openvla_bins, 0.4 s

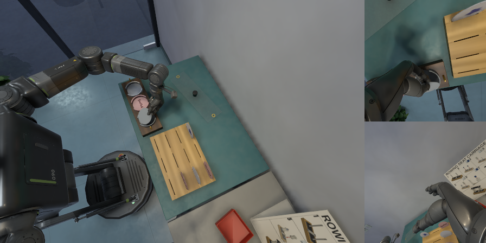R 40 266 337, 4 -86 50, 100 4 -2, 96, tips 15 -12 123, 21 106 124, 4 106 125, -13 107 122, -28 104 102. L -162 -43 830, -58 76 29, -37 7 -93, 0, tips 14 -41 124, 23 -52 126, 6 -53 125, -10 -42 56, -22 -42 51. Base. Camera 840, -1 -38 -92

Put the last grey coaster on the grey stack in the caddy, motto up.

128 128 128 128 128 128 255 128 128 128 128 128 128 128 128 128 128 128 128 128 128 128 129 134 145 111 109 135 0 126 142 133 130 119 131 128 121 131 128 129 128 128 128 128 128 128 128
